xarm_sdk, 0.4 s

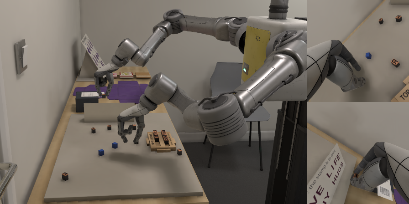R 691 -312 127, 0 0 -100, 100 -10 0, 4, tips 16 36 135, 17 64 136, 7 47 75, -11 44 66. L 587 90 72, -1 1 -100, -97 24 1, 10, tips 16 -32 134, 17 -69 136, 7 -48 78, -10 -43 71. Base. Camera 646 1223 577, -11 -95 -31, -99 11 3
right.set_servo_cartesian([691.1, -311.7, 127.2, 179.9, 0.1, 84.5])
right.set_gripper_position(31)
right.move_thumb(16.0, 35.5, 134.7)
right.move_index(17.1, 63.8, 136.2)
right.move_middle(6.9, 47.2, 74.9)
right.move_ring(-10.7, 43.7, 66.0)
left.set_servo_cartesian([587.2, 89.9, 72.0, 179.4, 0.5, -103.6])
left.set_gripper_position(81)
left.move_thumb(15.5, -32.2, 134.0)
left.move_index(16.5, -68.7, 135.7)
left.move_middle(6.5, -47.7, 77.8)
left.move_ring(-10.4, -43.4, 70.8)
base.move(0.0, 0.0, 0.0)

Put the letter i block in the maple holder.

right.set_servo_cartesian([660.3, -260.8, 157.5, 180.2, 0.0, 85.2])
right.set_gripper_position(0)
right.move_thumb(16.8, 41.2, 133.4)
right.move_index(17.9, 58.4, 134.9)
right.move_middle(6.9, 47.0, 75.5)
right.move_ring(-10.7, 43.6, 66.6)
left.set_servo_cartesian([681.7, 166.0, 72.2, 180.1, 0.2, -117.0])
left.set_gripper_position(82)
left.move_thumb(15.2, -32.1, 133.9)
left.move_index(16.3, -68.5, 135.6)
left.move_middle(6.5, -47.8, 78.9)
left.move_ring(-10.4, -43.2, 70.5)
